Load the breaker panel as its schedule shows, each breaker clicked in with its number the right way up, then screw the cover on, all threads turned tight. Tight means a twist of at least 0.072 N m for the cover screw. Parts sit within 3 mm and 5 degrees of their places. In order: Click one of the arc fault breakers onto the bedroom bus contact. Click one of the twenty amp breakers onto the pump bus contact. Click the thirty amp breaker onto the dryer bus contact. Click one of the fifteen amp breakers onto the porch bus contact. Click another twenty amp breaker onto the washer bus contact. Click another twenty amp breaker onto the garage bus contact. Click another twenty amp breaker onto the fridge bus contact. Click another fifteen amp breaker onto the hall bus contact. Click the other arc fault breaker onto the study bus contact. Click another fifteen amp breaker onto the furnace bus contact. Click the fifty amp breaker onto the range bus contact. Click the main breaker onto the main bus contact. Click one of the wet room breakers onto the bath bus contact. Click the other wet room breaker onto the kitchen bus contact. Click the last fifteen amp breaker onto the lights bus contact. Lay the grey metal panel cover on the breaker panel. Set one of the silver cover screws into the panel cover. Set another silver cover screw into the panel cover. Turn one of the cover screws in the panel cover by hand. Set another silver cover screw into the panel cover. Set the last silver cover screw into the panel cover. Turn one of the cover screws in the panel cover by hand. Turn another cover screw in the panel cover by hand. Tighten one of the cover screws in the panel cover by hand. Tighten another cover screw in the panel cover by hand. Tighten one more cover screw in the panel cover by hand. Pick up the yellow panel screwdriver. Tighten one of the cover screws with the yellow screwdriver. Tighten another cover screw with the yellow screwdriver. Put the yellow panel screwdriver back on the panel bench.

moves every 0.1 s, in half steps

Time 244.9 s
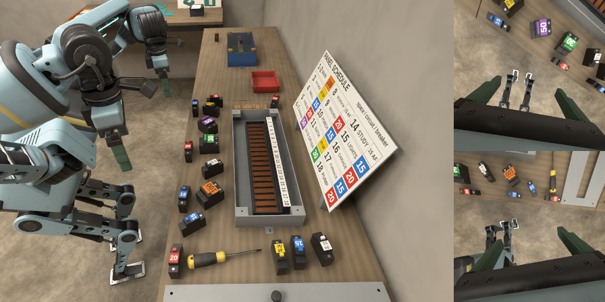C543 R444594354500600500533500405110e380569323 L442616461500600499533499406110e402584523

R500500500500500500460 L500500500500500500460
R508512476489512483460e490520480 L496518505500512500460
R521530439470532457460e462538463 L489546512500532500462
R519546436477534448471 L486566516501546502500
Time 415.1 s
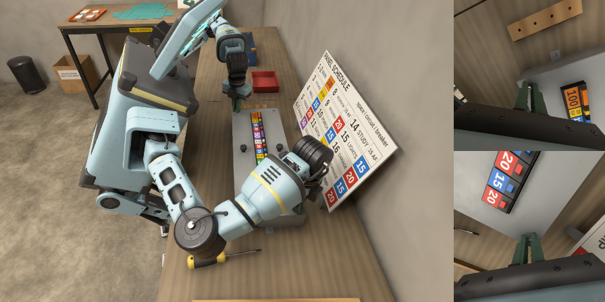C543 R549659358500600500579500562007e485630324 L508658484500600500578500437008e483590555

R502506499502620499500 L501502497498614501500
R502506499502620499500 L501502497499616503500e513532506
R502506499501620502500 L501502497499614503500
R502506499501620502500 L501502497499614503500
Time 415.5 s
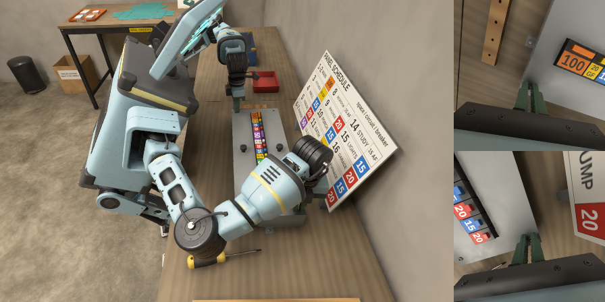C543 R549659359500600500598500480008e485631324 L508658484500600500506500400008e485597557

R499506498501620502500 L501502497499616503500e510530505
R499506498503620501500 L501502497499616503500
R499506498503620501500 L501502497498614501500e507522503
R499506498501620502500 L501502497498614501500
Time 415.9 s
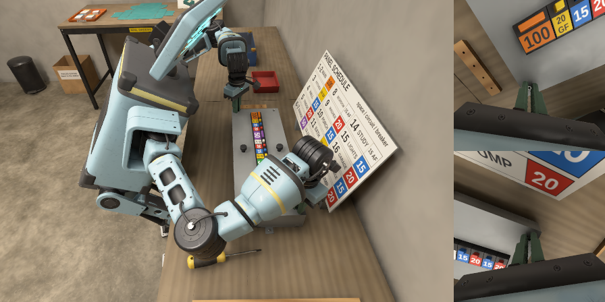C543 R549659358501600500558500418008e485631324 L508658484500600500437500422008e487603558

R497508499502618503500 L500502496500612500500
R497506499502616503500 L501502497498610501500e504514500
R498506501502618503500e497494499 L500502496499612503500e502506499
R498506501501620502500 L501502497499614503500
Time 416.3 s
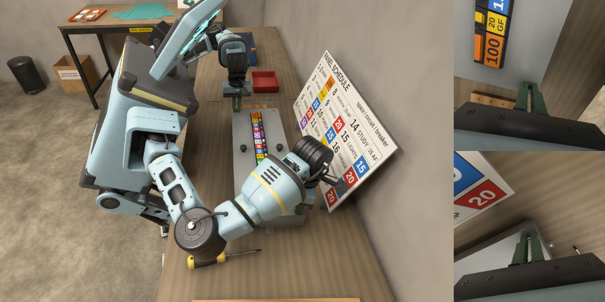C543 R549659358501600500477500403008e485631324 L508658484500600500400500493008e488606558

R498506501503620501500 L500502496498614501500e507524500
R498506501504618502500 L500502496498614501500
R498506501504618502500 L500502496498614501500e506522498
R499506503501620502500 L500502496498614501500
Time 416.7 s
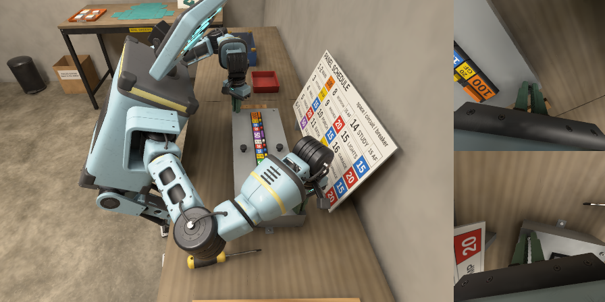C543 R549659358500600500407500464007e485630324 L508658484500600500436500577008e490611558

R499506503501620502500 L500502496498614501500e505518497
R499506503503620501500 L500502496499614503500
R499506503503620501500 L500502496498614504500
R499506503503614501500 L500502496498614504500e506518494
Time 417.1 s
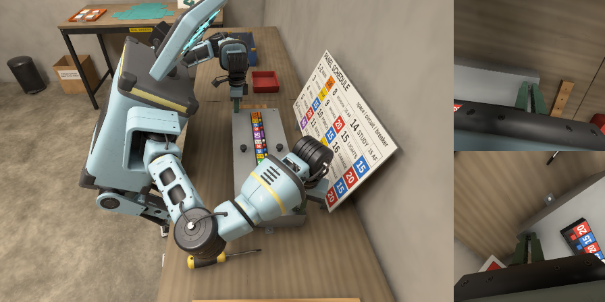C543 R549659358500600499412500548007e485631324 L508658485500600500513500599008e491615558

R501506502503576501500 L501502494498616501500
R501506502503532501500 L501502494498616501500
L500502493498614501500e503514498
L498502494497610502500
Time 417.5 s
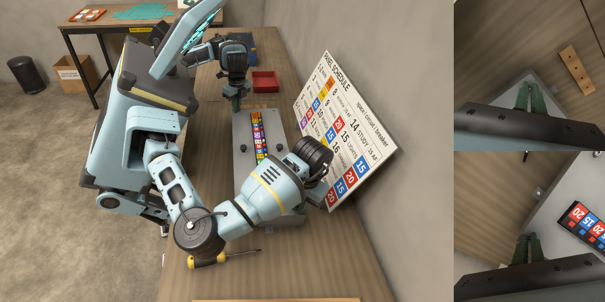C543 R549659358500600500426500567007e485630324 L508658485500600501583499556008e491618557

L498502494497572502500
L498502494498528501500
L500502493498506501500
hold
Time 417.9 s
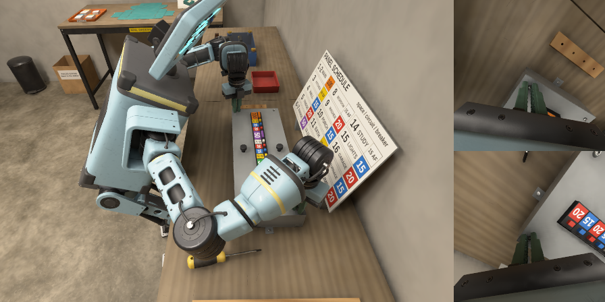C543 R549659358500600500426500567007e485630324 L508658485500600501593500536008e492620557

hold
R502506503500500500510 L498502494498500501510
hold
hold
L502502499
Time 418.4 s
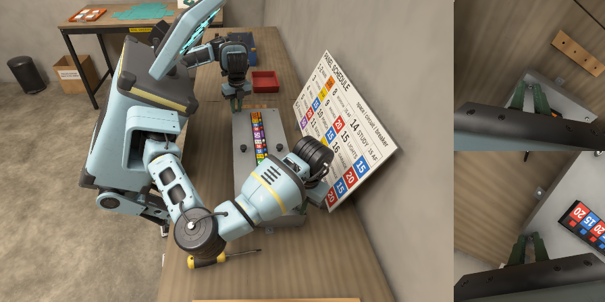C543 R549659358500600500425500567017e485630324 L508658484500600500593500536018e492620557

R499506503501496502500 L502502499500494500500
R499506503500460500500 L502502499500456500500
R498506501500416500500 L503502501500414500500e496486505
R499506498500394500500 L501502502502392499500
